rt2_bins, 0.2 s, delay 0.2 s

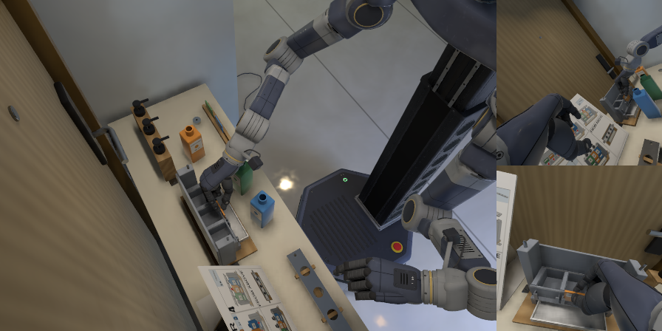R 574 -68 96, 14 41 -90, 98 -20 6, 0, tips 15 39 124, 17 53 126, 6 45 62, -10 43 56, -22 42 51. L 438 265 254, 44 -37 -82, -63 53 -57, 26, tips 15 -19 124, 15 -75 125, 6 -43 74, -10 -41 66, -21 -39 60. Base. Camera 707 345 1058, -23 -44 -87, -87 49 -1

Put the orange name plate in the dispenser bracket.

0 128 128 128 128 128 128 240 127 124 128 127 133 128 128 128 130 128 128 129 128 127 129 128 128 128 128 128 128 186 128 128 128 128 128 128 128 128 128 128 128 128 128 128 128 128 128 128
